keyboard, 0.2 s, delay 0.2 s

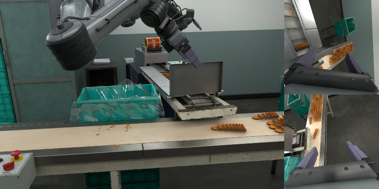R 168 136 856, 63 74 24, 20 14 -97, 94. L 315 89 1577, 69 66 28, 72 -63 -30, 93. Base. Camera 1472, -1 29 96, 100 3 0

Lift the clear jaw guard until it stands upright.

B 24 42 1.5
